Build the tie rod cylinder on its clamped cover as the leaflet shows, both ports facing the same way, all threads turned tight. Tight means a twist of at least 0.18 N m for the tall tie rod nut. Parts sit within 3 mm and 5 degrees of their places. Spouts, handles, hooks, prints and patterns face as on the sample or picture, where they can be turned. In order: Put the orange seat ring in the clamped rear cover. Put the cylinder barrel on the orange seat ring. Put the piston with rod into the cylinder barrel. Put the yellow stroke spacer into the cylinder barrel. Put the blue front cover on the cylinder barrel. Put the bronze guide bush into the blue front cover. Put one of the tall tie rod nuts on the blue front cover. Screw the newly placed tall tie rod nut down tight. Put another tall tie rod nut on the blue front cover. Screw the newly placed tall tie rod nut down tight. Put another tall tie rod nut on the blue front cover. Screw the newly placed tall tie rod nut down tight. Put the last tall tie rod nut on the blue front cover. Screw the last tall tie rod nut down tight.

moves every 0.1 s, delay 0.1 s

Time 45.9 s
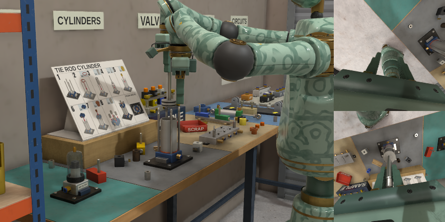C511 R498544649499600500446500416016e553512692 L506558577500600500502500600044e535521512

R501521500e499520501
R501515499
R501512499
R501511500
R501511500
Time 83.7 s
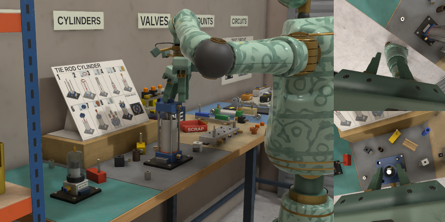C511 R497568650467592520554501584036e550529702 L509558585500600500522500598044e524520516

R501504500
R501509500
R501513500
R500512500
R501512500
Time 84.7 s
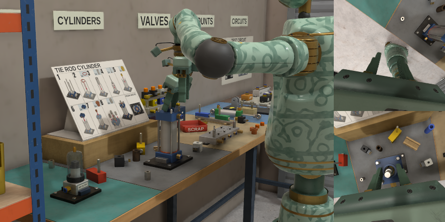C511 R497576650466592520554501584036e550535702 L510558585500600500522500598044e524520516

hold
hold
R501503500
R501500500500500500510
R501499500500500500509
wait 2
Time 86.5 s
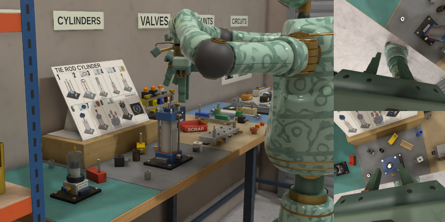C511 R500553650469593521558501581045e550516702 L510558585500600500522500598044e524520516

R523515541497511497500e516505539
R525520547497512496500e520509542
R524520548498513497500e523510541
R524520547498513497500e526511540
R525522547497512497500e529513539
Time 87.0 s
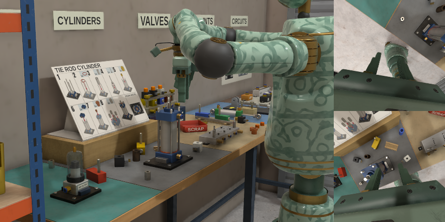C511 R511560671477595523574502568045e558517721 L509558585500600500522500598044e524520516

R526522547497512497500e532513537
R527521547497513497503e535513535
R529520545497513497500e538513533
R531520543497513497500e540514530
R532520542497513498500
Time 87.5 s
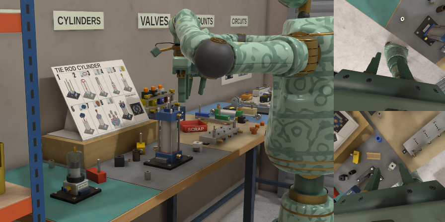C511 R524571695487597521587501549048e576524741 L509558585500600500522500598044e524520516

R533520541497513498500
R535520539497513498500
R537520538496513498500
R539520536496512499500
R540519534496512499500
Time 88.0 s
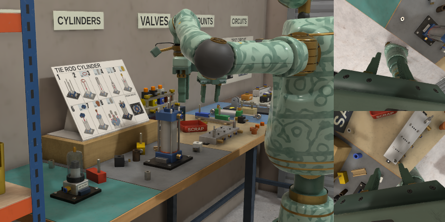C511 R542582717494598517596501527048e601529753 L509558585500600500522500598044e524520516

R541519532497513499500
R543519531497513499500
R544519530496512499500
R544518530496512500500
R544518529497513500500
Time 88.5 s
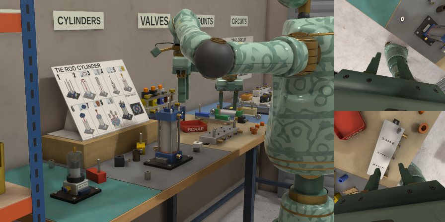C511 R563592734499599511600501505048e630528757 L509558585500600500522500598044e524520516

R544518528497513500500
R544519528496512500500
R543519528496512500503
R538521525497512500500
R530522520497511501500
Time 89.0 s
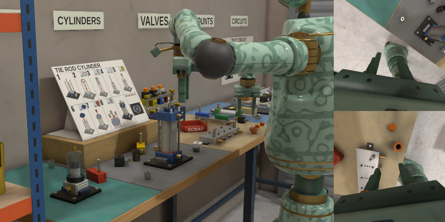C511 R586602749500600504598501483050e653519752 L510558585500600500522500598044e524520516

R518521512498508501500
R508518505499505500500
R502510500499503500500
R500503500
hold
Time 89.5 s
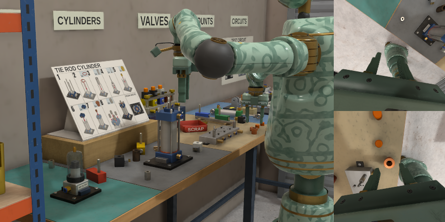C511 R595612755499600500595501470051e656518751 L509558585500600500522500598044e524520516

hold
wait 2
R500500499
R499500499
hold
hold
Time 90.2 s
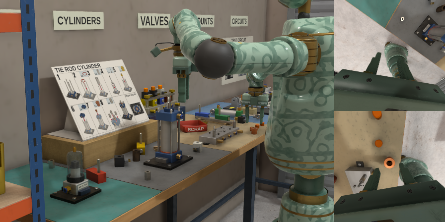C511 R594612755499600500595501470051e656518751 L510558585500600500522500598044e524520516

hold
R502504501500500500497
R503509502
R502513502
R502515502
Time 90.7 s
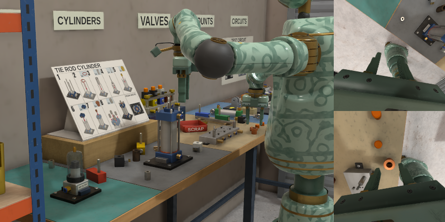C511 R595615755499600500595501469048e655518751 L510558585500600500522500598044e524520516

R502513501
R501509501
R500505500
hold
hold
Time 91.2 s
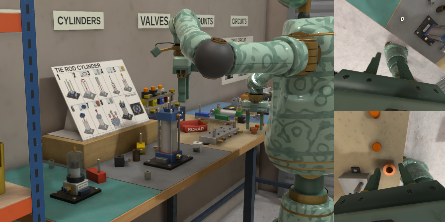C511 R595620756499600500595501470048e653520752 L509558585500600500522500598044e524520516

hold
R501500500500500500460
R500500500500500500460
R500500500500500500468
hold
hold
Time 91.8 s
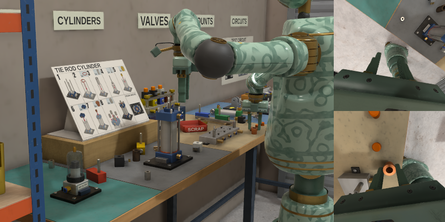C511 R595620756499600500595500470032e652520752 L510558585500600500522500598044e524520516

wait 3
R500493500
R500484500500499500500
R500471500500496500500
R498461498500492500500e517492492
R491459489500489500500e512496494
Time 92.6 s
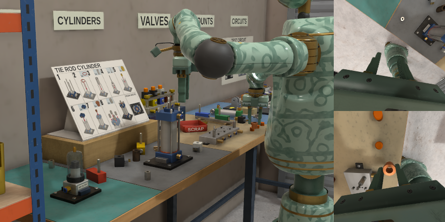C511 R595611756499600500596501473032e655518751 L509558585500600500522500598044e524520516

R482463480500488500500e499498500
R473470471500488500500e487503506
R467476465500488500500e478511510
R465479462500488500500
R464480462500488500500
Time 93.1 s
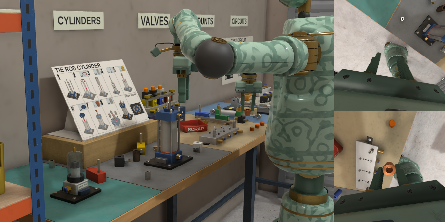C511 R583595743499600501600501495032e654518752 L510558585500600500522500598044e524520516

R465481462499488500500
R465481462499488500500
R465481462500488500500
R464481461500488500500
R464481461500488500500
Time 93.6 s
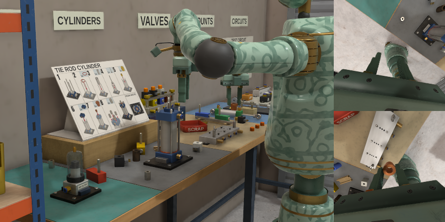C511 R565585723500600500599500516032e631527757 L510558585500600500522500598044e524520516

R465481462500488500500
R465480462500488500500
R465480462499488500500
R465481462500488501500
R465481462500488501500
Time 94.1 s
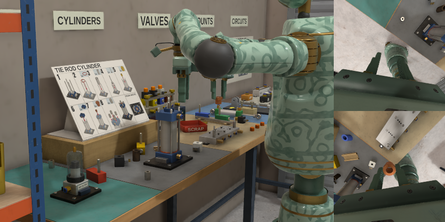C511 R546575702500600500593500538032e600529753 L509558585500600500522500598044e524520516

R465480461500488501500
R465480461499488500500
R465481462499488501500e457491470
R465481462500488501500e459492466
R465481462500488501500e461491462
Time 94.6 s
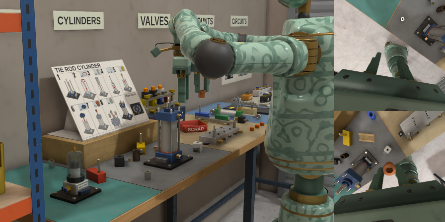C511 R528565682500600500582500557032e574523739 L509558585500600500522500598044e524520516

R465480462500488501500e466489462
R465480462499488501500e468490458
R465480462499488501500e472491457
R465481463500489501500e475491454
R466483465500489501500
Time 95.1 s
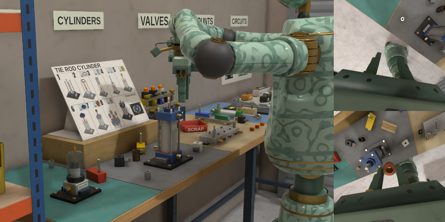C511 R509555662500600500568500574032e556518718 L509558585500600500522500598044e524520516

R472490470499490501500
R479499478499491501500
R488508488500493501500
R495512496500495501500
R499509500
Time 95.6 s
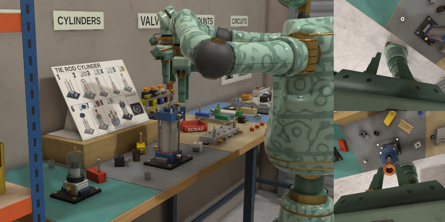C511 R498553649500600501555500583032e548516698 L509558585500600500522500598044e524520516

R500503501
hold
hold
R500500501500499500500
hold
R501502501500500500500
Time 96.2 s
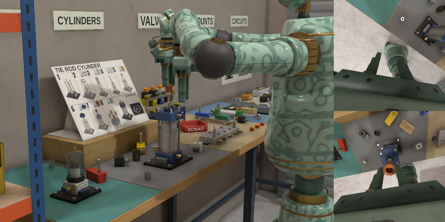C511 R498555649499600500554500584032e548519698 L509558585500600500522500598044e524520516

R501507500
R500511500
R500513500e500513500
R501513500e500514500
R501514500
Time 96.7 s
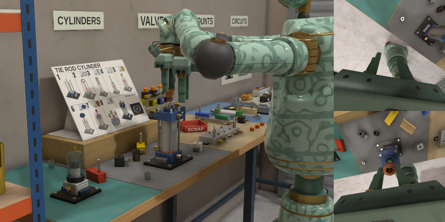C511 R498560650499600500554500584032e548522699 L509558585500600500522500598044e524520516

R500512501
R501511500
R501508500
hold
R500500500
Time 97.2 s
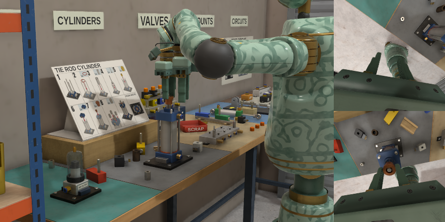C511 R498566650499600500554500584032e549527699 L509558585500600500522500598044e524520516

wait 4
R501499501
hold
hold
hold
R501503500
R501506500
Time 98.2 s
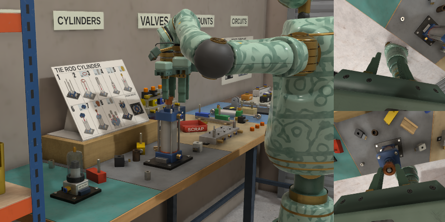C511 R498566650499600500554500584032e549528699 L509558585500600500522500598044e524520516

R501508500
R501509500
R501508500
R501507500
hold
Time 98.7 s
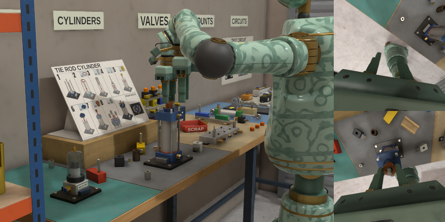C511 R498570650499600500554500584032e549530699 L509558585500600500522500598044e524520516

hold
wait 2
R501502500
R501500500500500500510
R501499500500500500506
hold
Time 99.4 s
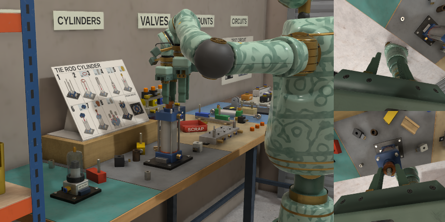C511 R498570650499600500554501584037e549530700 L509558585500600500522500598044e524520516

R501499500
hold
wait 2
R501497500
R501494500
R500492500
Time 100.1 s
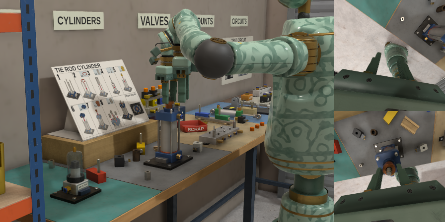C511 R498569650499600500554501584038e549530700 L509558585500600500522500598044e524520516

R500492500
hold
hold
hold
R501499500500500499483
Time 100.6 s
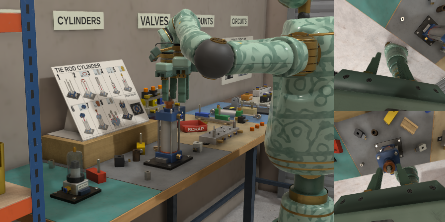C511 R498567650499600500554500584038e549528700 L509558585500600500522500598044e524520516

hold
R500500500500500500500
R500500500
R501501500
R501504500
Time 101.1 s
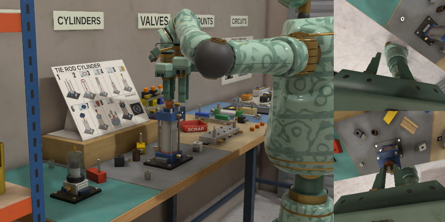C511 R498567650499600500554500584021e549528699 L509558585500600500522500598044e524520516

R501508500
R501510500
R501513500e501513499
R501517500
R500519500
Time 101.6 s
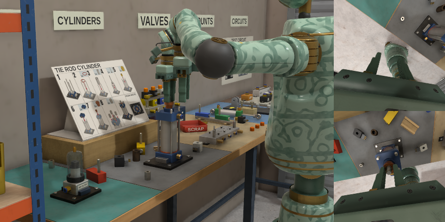C511 R498569650498600500554501584021e549530700 L510558585500600500522500598044e524520516

R500523500
R500526500
R500526501
R501523501
R501521501
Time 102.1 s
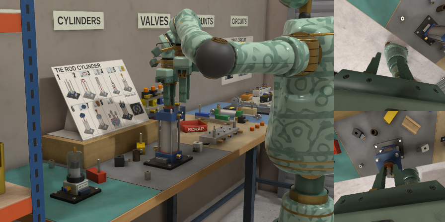C511 R498572650498600500554501584021e549533699 L510558585500600500522500598044e524520516

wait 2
R501514501
R501505501500500499506
R501486501
R500466500500500500508
R501453500500500501500e498467499
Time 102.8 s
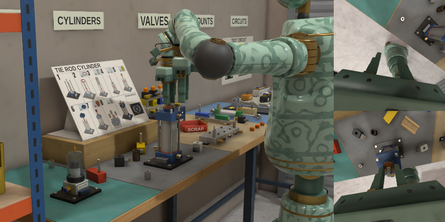C511 R498569650499600500554501584029e549531700 L509558585501600500522500598044e524520516

R503456500e499472498
R506470507e502481506
R512485516
R521499528
R529508536500501500503
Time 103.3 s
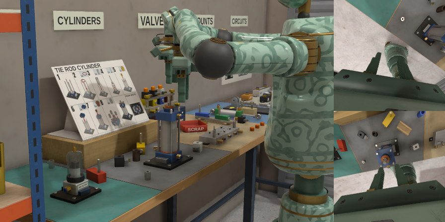C511 R502553654498600500554501584029e550519703 L509558585500600500522500598044e524520516

R534513540
R535514542e527513546
R535514542e531514544
R536514543e534513541
R536514543500501499500e538512540
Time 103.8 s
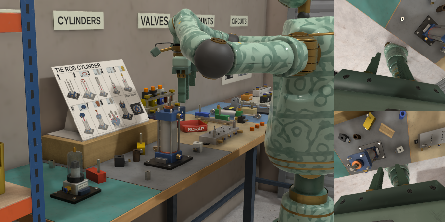C511 R519559675497600500554502584032e562523727 L509558585500600500522500598044e524520516

R535515543e540512536
R535515543e544512533
R535514542500500499503e547512530
R536514542e549511526
R536514543e553511523
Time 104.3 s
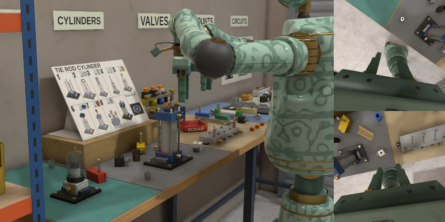C511 R536566698497600500555502583035e585530746 L509558585500600500522500598044e524520516

R535514543500501499500
R535514543
R536514543
R536514543
R535514542
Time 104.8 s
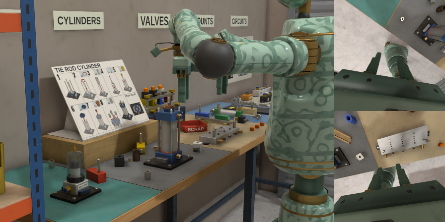C511 R555574720498600499556502583035e614533756 L509558585500600500522500598044e524520516

R534513542501501499503
R534513542
R535513542
R535513542
R535513542
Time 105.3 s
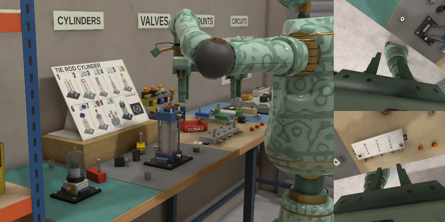C511 R573581743499600500557501582038e642522755 L509558585500600500522500598044e524520516

R535514542500501500500
R535513542
R534513542
R534513542501500500503e516491491
R535513542e512496493
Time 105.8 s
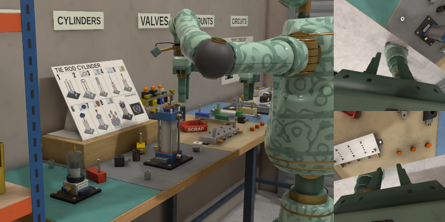C511 R590588765499600500557501582038e657510749 L510558585500600500522500598044e524520516

R535513542e509498495
R534513542e504500498
R534513542e501503500
R534513541500501499500e498506502
R534513541e496507503
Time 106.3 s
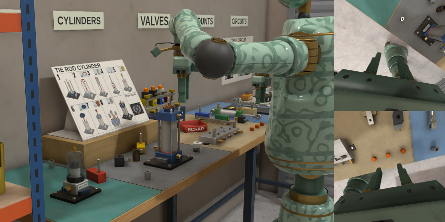C511 R608596787499600500557501582041e661510747 L510558585500600500522500598044e524520516

R534513542e493510505
R534514542501500500503e490514507
R533514542
R532514540
R528516535
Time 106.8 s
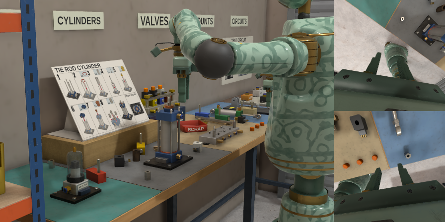C511 R626603810499600500558501581044e656516750 L510558585500600500522500598044e524520516

R522519528
R513520517
R505518507501501499500
R500511501
hold
